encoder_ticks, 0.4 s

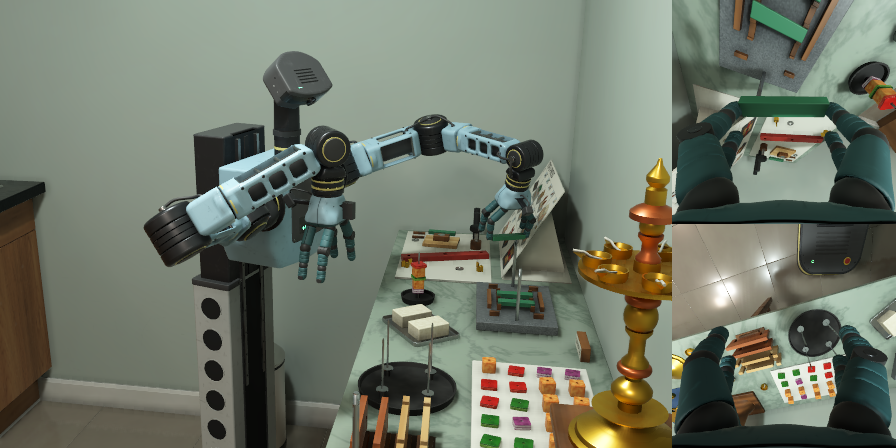R joints 135 84 -99 125 -64 115 137, 319 -328 295, 0 0 -100, 0 100 0, 112, tips 19 -66 131, 19 66 131, -19 66 131, -19 -66 131. L joints 114 47 -114 81 -80 105 -112, 493 345 195, -21 25 -94, -79 -62 1, 83, tips 19 49 131, 19 -50 132, -19 -57 131, -19 57 131. Torso joints 649. Base. Camera 917 -1532 776, -42 86 -29, 90 43 0
3581,3003,920,3471,1317,3362,3604,112,19,-66,131,19,66,131,-19,66,131,-19,-66,131,3349,2587,753,2975,1138,3244,769,83,19,49,131,19,-50,132,-19,-57,131,-19,57,131,649,0,0,2048

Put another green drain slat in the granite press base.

3581,3003,920,3471,1318,3362,3603,112,19,-66,131,19,66,131,-19,66,131,-19,-66,131,3216,2543,728,2956,1030,3067,579,69,19,36,132,19,-31,132,-19,-57,131,-19,57,131,649,0,0,2048
